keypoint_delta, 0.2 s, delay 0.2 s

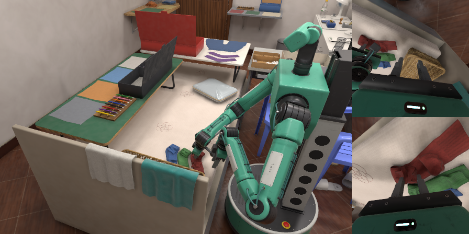R 138 1107 1171, -9 93 36, -55 25 -79, 35. L 205 958 951, -26 97 4, -10 1 -100, 40. Base. Camera 1150, 0 57 82, 100 0 0

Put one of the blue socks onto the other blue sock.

R499453501497501497498500495 L497500505499500492498501502
